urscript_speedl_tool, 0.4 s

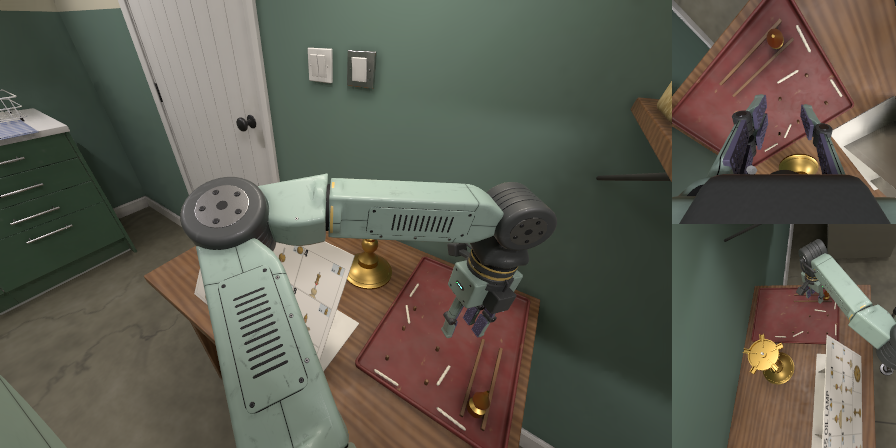R 233 449 298, 0 100 1, -97 0 -26, 44. Base. Camera 613, 0 59 81, 100 0 0

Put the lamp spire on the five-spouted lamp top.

speedl(in_tool([0.168, -0.027, 0.097, 0.01, -0.01, -0.36]), a=5)
rq_move(162)
set_base([0.000, 0.000, 0.000])
